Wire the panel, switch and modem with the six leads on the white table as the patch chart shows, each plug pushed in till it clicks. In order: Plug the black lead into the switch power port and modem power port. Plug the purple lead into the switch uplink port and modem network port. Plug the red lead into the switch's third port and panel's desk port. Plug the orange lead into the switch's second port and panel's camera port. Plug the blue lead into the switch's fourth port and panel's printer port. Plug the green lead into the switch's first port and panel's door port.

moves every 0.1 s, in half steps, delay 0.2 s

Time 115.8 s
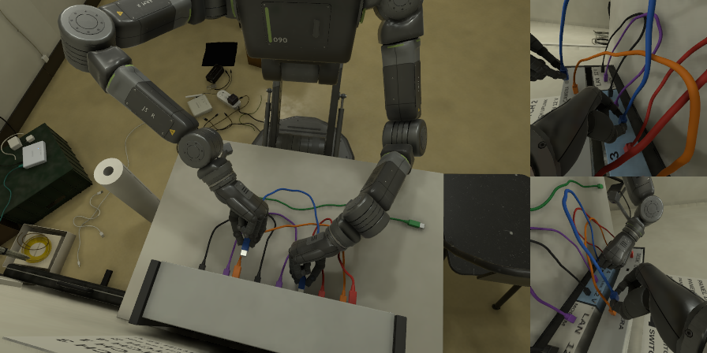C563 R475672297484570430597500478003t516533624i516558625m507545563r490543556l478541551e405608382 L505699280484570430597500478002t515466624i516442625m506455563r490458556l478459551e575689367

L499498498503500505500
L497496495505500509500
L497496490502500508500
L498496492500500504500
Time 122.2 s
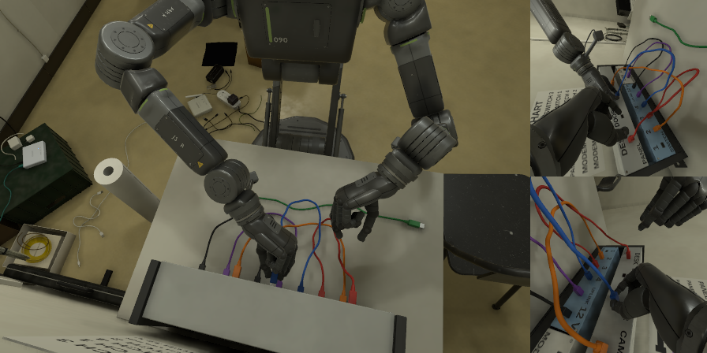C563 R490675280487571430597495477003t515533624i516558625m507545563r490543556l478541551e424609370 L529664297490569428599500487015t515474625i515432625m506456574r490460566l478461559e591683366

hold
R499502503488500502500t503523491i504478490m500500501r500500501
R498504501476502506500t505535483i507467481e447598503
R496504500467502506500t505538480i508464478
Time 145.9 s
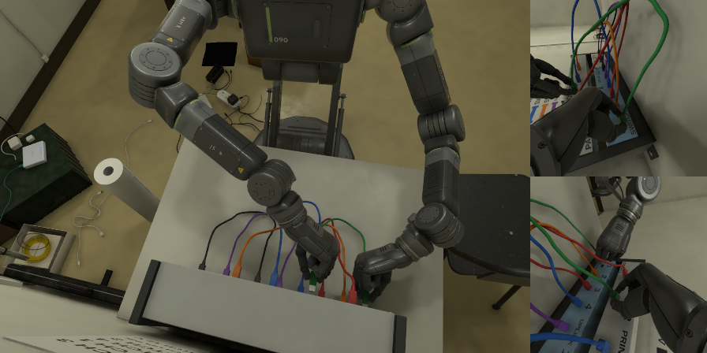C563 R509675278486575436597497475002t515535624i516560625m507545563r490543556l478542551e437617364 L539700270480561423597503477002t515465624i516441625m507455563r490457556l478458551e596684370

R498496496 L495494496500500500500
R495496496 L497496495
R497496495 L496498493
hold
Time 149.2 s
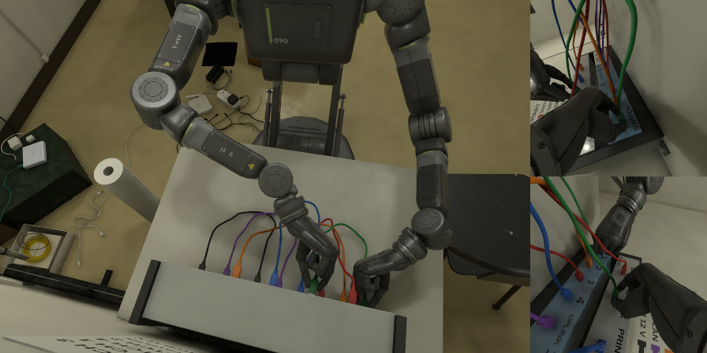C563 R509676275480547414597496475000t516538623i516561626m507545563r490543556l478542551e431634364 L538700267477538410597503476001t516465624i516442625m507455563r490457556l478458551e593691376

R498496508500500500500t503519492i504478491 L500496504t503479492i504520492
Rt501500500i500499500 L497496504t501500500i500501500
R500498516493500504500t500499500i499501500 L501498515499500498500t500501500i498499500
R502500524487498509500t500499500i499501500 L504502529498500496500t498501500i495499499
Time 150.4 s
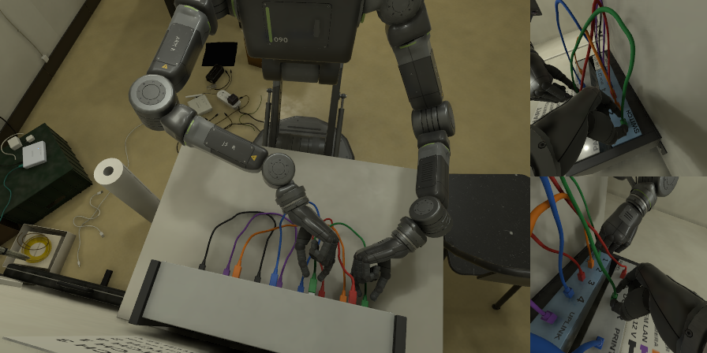C563 R509676280479538410597500478007t515533623i515564625m507544567r490541560l478540554e429638365 L540700273479537410597500477008t515470624i515438625m507456566r490458559l479461554e597693381

R502496499r500499505 Li501505500
R502496499t500503500i501495500 L500500500t500494500i500505500m500500503
Rt500504500i500499500 L500498500t500495500i500505500
Rt500504500i500501500 Lt500495500
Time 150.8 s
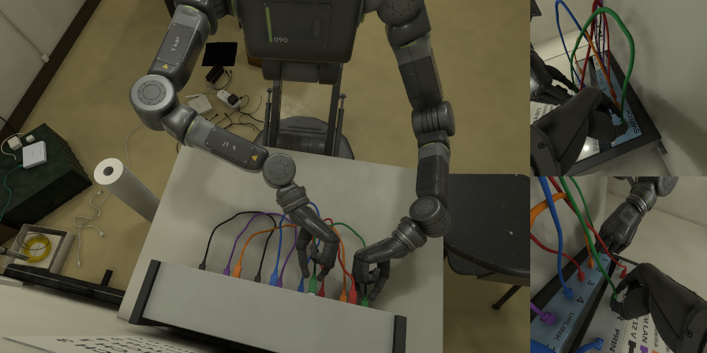C563 R510676280479538410598500478003t515534624i516560626m506544573r490540566l479539560e429638365 L540700273479537410597500477001t515465625i516441626m506457574r490460566l478461559e597693381

Rt500504500 Lt500494500i500500499
Rt500505498i501491497m500500499r500500499l500500499 Lt501490497i502511497r500500499
Rm500500498r500501498l500500498 Lt503475489i505526489m500500497r500500497l501500498
Rt500505498i501491498m500500497r500500497l500500497 Lt505463479i508539478
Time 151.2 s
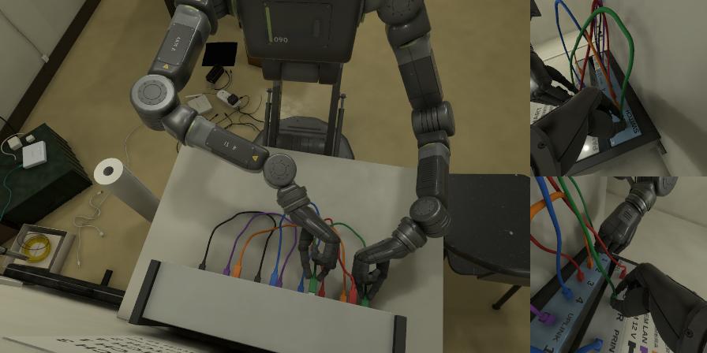C563 R510676280479538410597500478000t515537625i516560626m506544574r490540566l479539560e429638365 L540701273479538410597500477000t515461625i516442626m506457574r490460566l478461560e597693381

R497498499i501494499m500500497r500500497 Lt506459476i509541474m500500497r500500497l501500497
R496498493t501506499r500501498l501501498e505494497 L498498496m500500497r500500497
R493498488t501506498e507492496 L495498491m500500497r500500497l500500498
R491498482t500507498 L494496485i509541474m500500497r500500497l500500498
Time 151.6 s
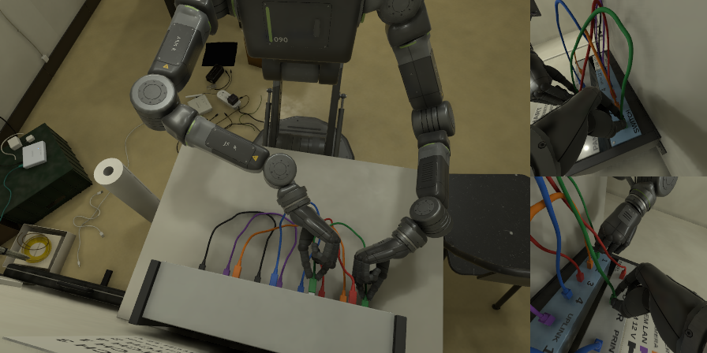C563 R510676280480538410598500478000t515537624i516555625m506544571r490540563l478539557e430637365 L540700273479537410597500477000t515460625i516445626m506456571r490460563l479461557e596693381

R488500477 L493498479m500500497r500500497l500500498
R488500473 L493498474
R487502471 L493500470m500500497r500499497l500499498
R485504472i501494498
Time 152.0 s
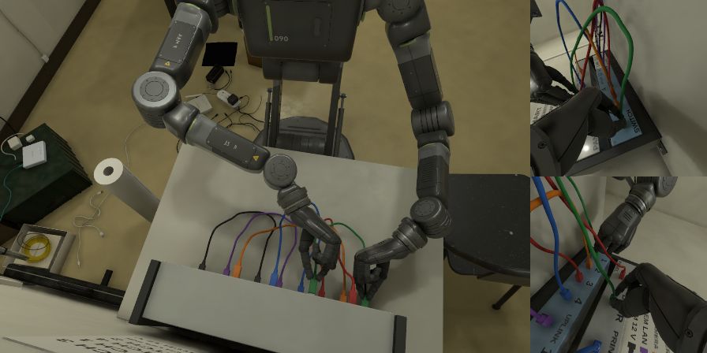C563 R510675279480538410598500479000t516537624i517555625m506544570r490541562l479540556e431637365 L540700272478538410597500477000t515460625i516444626m506456567r491460559l479460554e595692379

Rt499508498i501493498 Lm500500497l500499498
R487504480t499509497i501492497 Lm500499498r499499499l500499498
Rt499511497i501491497
Rt500511496i502489496m500500499
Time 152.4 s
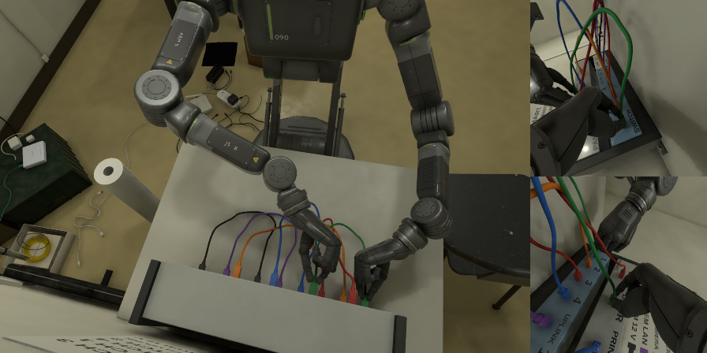C563 R510675278480538410598500479000t516538624i517555625m506544570r490541562l479540556e431637365 L540700272478538410597500477000t516460625i516444626m506456564r491459557l479459552e595692379

R488502486t500506498i501495498 L493500479t504465480i507536479r500499500
R492500498t500499500i500501500m500500501 L496498493t501489494i502514493m500499503r500500503l500501501
R496500505500500500500m500500501 L498496501t499519500i499484500m500503506r500501508l501502506
R498498508t500498500i500501500 L500496504500500500500t500529500i499473500m500501506l501502508
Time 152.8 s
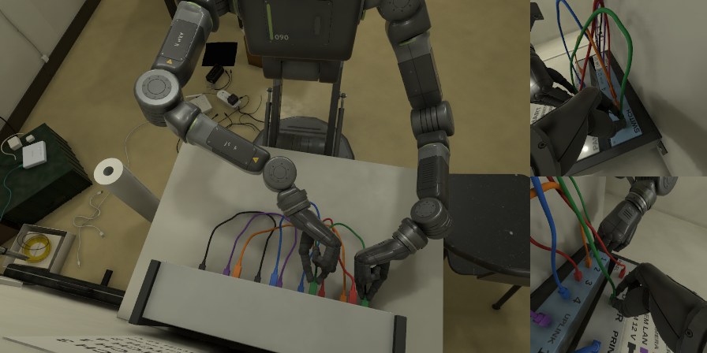C563 R510675278480538410598500478000t516538624i517556625m506544569r490541562l479540556e431637365 L540700272478538410597500477000t516460624i516445626m506455563r490458557l478459551e596692379

R499486519506500499500t500497500i500501500 L505484518506502499500t499530500i499469500
R501468536517500498500t500496500i500502500 L514466538518502495500t500516500i500484500m500500502r500500502
R501450561527500495500t500491501i499509500m500500501r500500502l500499501 L519438553526500493500t500504500i500497500m500500505r500500502l500500501
R496442582534500491500t500486501i499515500m500500502l500500502e474404516 L520414559532500492500t500499500
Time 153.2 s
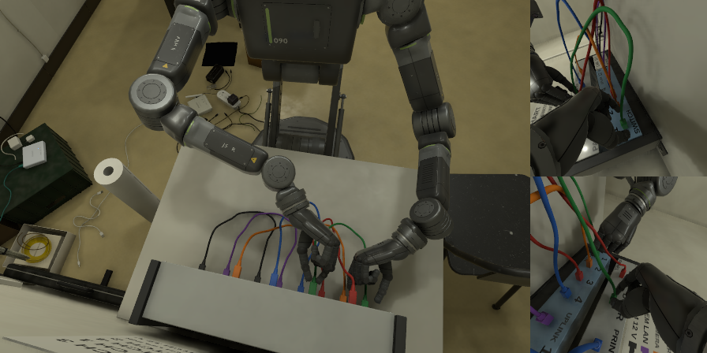C563 R510674279480541411598500478001t516536624i516558625m506544571r490541562l479540556e429632365 L540699273478541412597501476036t515488624i515417625m506456570r490459564l479461559e600691380

R489448590536500492500t500482500i499518500r500499503l500500502 L518398559534500491500
R484456593535500493500t499484500i499516500m500500502r500500502l500500502 L518384556532500492500
R483468586530500493500t499489500r500500502 L523390551528500492500
R483472575526500493500m500499502r500500501 L535402549524500494500
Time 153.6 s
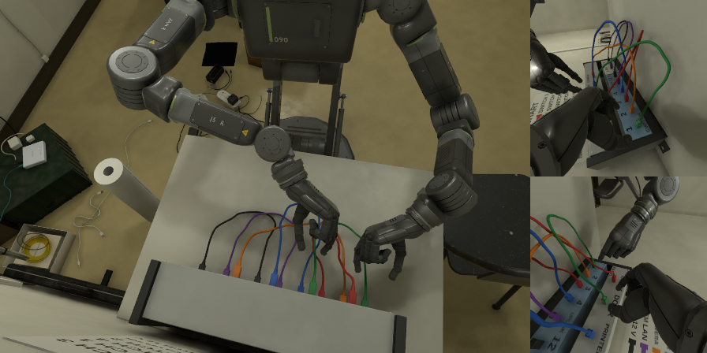C563 R509664296483561423598500479026t516519624i515575625m506544572r490541565l479540558e422615369 L545682286481560422597500477037t515489624i515418626m506457574r490459566l479461559e609680376

R486476564522500495500t500498500i500501500l500499501 L543420547520500496500
R489480551517500498500 L548442543514500497500
R492486536512500498500 L545456537510502497500
L536468529508502498500
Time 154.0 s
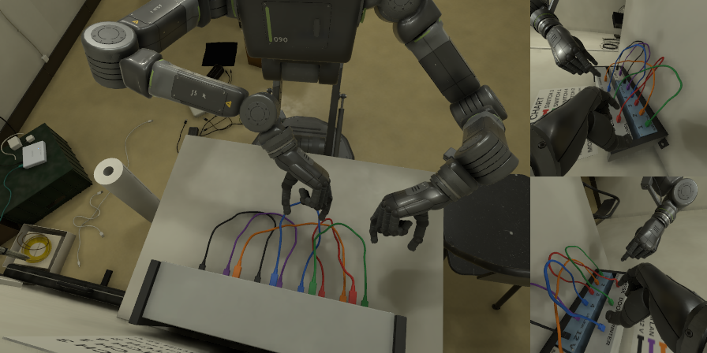C563 R506660311486574434598500479036t515511624i515582625m506543575r490541566l479539560e417608374 L552664296484572433597500477037t515489624i515418626m506456574r490459566l479461559e616670374

L524478519506500499500
R498498501
hold
hold
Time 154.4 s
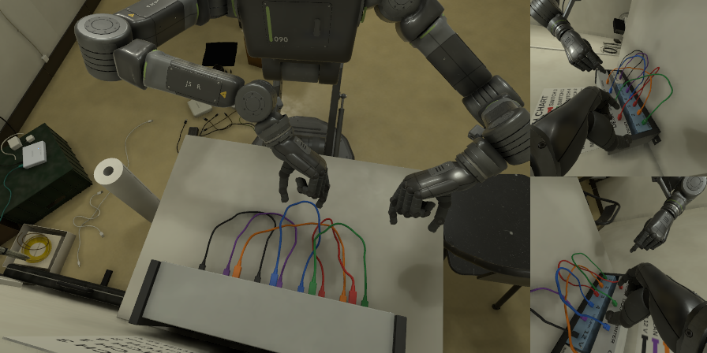C563 R505659314486577437598500479036t515511624i515582625m506543575r490541566l478539560e416607375 L559659301485576437597500477037t515489624i515418626m506456574r490459566l479461559e620666375

hold
hold
hold
hold
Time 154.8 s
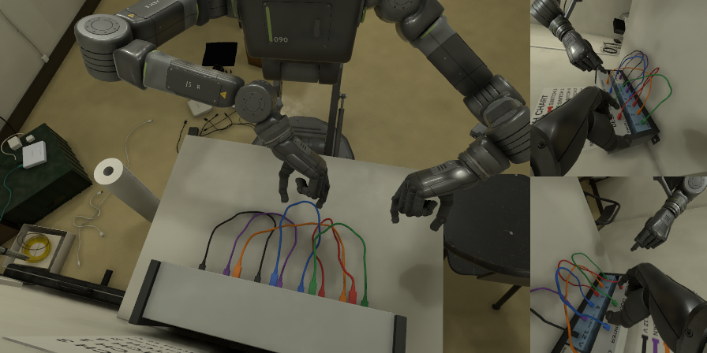C563 R505659314486577437598500479036t515511624i515582625m506543575r490541566l478539560e416607375 L559659301485576437597500477037t515489624i515418626m506456574r490459566l479461559e620666375

hold
hold
hold
hold
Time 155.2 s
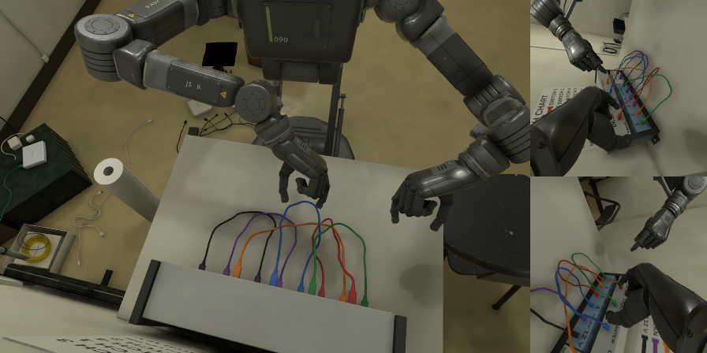C563 R505659314486577437598500479036t515511624i515582625m506543575r490541566l478539560e416607375 L559659301485576437597500477037t515489624i515418626m506456574r490459566l479461559e620666375

done
